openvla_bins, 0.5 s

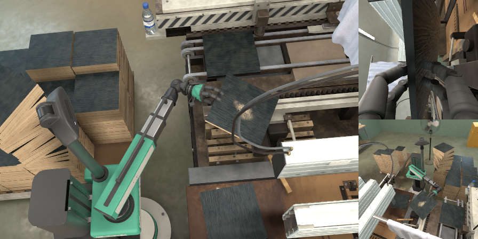R 206 -108 1727, 88 28 -37, 20 48 85, 10, tips 18 -14 147, 18 12 145, -18 12 144, -18 -14 148. Camera 1867, -7 -45 -89

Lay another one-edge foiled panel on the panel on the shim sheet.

144 215 95 138 139 169 0 128 128 127 128 128 128 128 128 128 128 128 127
